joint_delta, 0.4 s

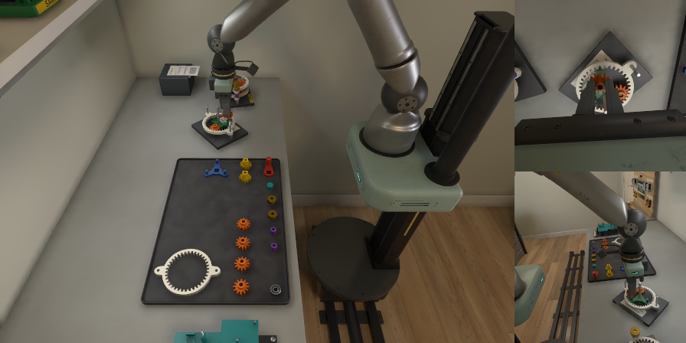R joints 8 28 -4 104 3 48 -11, 536 -97 83, 0 0 -100, 3 100 0, 14. Torso joints 513. Base. Camera 441 762 662, 0 -71 -71, -100 0 1

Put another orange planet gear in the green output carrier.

R501512501506501480500492 B500500500
